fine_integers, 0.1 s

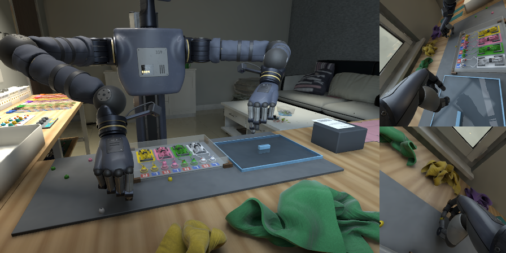R 651 -155 25, 0 0 -100, 100 0 0, 0, tips 18 35 106, 20 55 108, 7 44 64, -10 41 57, -21 41 52. L 529 238 103, 0 0 -100, -64 77 0, 7, tips 15 -31 125, 16 -63 126, 6 -43 74, -10 -40 66, -21 -39 59. Base. Camera 1110 -147 324, -91 28 -30, 29 96 -2
65143,-15477,2470,22176,22202,23,0,1757,3539,10618,1960,5453,10795,677,4363,6379,-1015,4079,5724,-2138,4073,5204,52875,23752,10301,10701,-29479,41,704,1505,-3115,12457,1567,-6312,12558,618,-4326,7403,-979,-4042,6599,-2140,-3896,5929,0,0,0

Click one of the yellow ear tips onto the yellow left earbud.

63385,-14327,4973,23095,20730,-908,0,1837,3999,10405,1966,5052,10489,676,4457,6320,-1043,4105,5704,-2125,4139,5132,52856,23756,10318,10702,-29483,45,703,1442,-3064,12460,1561,-6233,12557,660,-4276,7333,-982,-4046,6616,-2082,-3897,5859,14,-1,2
